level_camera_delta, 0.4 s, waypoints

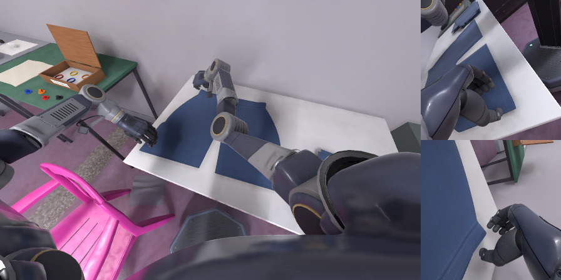R -38 505 699, 16 85 51, -95 0 30, 42, tips 15 18 124, 21 76 126, 4 75 125, -12 76 122, -28 78 109. L -281 511 327, 7 100 -2, -95 7 30, 42, tips 15 -18 124, 21 -75 125, 4 -75 125, -12 -76 122, -28 -78 109. Base. Head -15 56. Camera 1330, 0 83 56, 100 0 0

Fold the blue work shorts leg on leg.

R493508503500500500501t500500500i500500500m500500500r500500500l500501500 L492508500500500500501t500500500i500500500m499500500r500500500l500500500 B500500500
